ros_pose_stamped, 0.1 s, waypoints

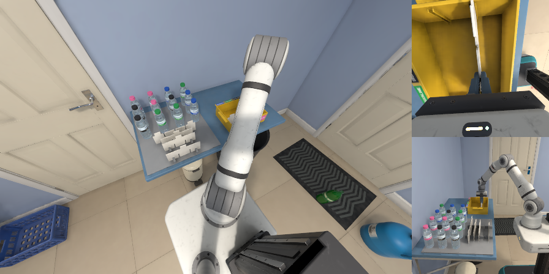R 433 -438 75, 1 0 -100, -100 8 -1, 3. Base. Camera -12 112 692, 52 -30 -80, -50 -86 0
pose: {position: {x: 0.4329, y: -0.4375, z: 0.0753}, orientation: {x: -0.680, y: 0.733, z: -0.001, w: 0.003}}
gripper: {position: 0.0034}
base: {forward: 0.0000, left: 0.0000, turn_left: 0.000}

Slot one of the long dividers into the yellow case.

pose: {position: {x: 0.4321, y: -0.4370, z: 0.0680}, orientation: {x: -0.680, y: 0.733, z: -0.002, w: 0.003}}
gripper: {position: 0.0001}
base: {forward: -0.0001, left: 0.0000, turn_left: 0.001}
